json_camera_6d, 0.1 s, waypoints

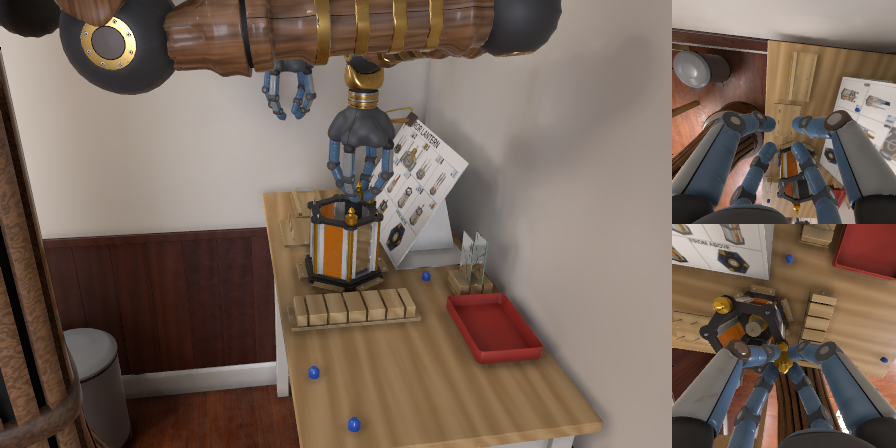R 48 -69 1181, -3 90 44, -42 39 -82, 19, tips 0 -20 178, 19 1 178, 0 19 179, -20 -1 178. L -124 -297 1493, -2 90 44, 49 -37 79, 39, tips 0 29 179, 29 0 179, 0 -29 179, -29 0 178. Camera 694, 3 -90 -44
{"right": {"position": [0.048, -0.069, 1.181], "rotation": [0.906, 0.207, -0.370, -0.423, 0.388, -0.819], "gripper": 0.019, "thumb": [0.000, -0.020, 0.178], "index": [0.019, 0.001, 0.178], "middle": [0.000, 0.019, 0.179], "ring": [-0.020, -0.001, 0.178]}, "left": {"position": [-0.124, -0.297, 1.493], "rotation": [-0.873, -0.231, 0.431, 0.488, -0.372, 0.789], "gripper": 0.039, "thumb": [0.000, 0.029, 0.179], "index": [0.029, 0.000, 0.179], "middle": [0.000, -0.029, 0.179], "ring": [-0.029, 0.000, 0.178]}}

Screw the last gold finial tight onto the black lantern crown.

{"right": {"position": [-0.008, -0.107, 1.229], "rotation": [0.998, -0.004, 0.070, 0.064, 0.441, -0.895], "gripper": 0.004, "thumb": [0.000, -0.008, 0.172], "index": [0.001, -0.001, 0.168], "middle": [0.001, -0.001, 0.168], "ring": [-0.003, 0.000, 0.168]}, "left": {"position": [-0.124, -0.296, 1.492], "rotation": [-0.873, -0.230, 0.430, 0.488, -0.373, 0.789], "gripper": 0.039, "thumb": [0.000, 0.030, 0.178], "index": [0.030, -0.001, 0.178], "middle": [-0.001, -0.029, 0.178], "ring": [-0.030, 0.000, 0.178]}}
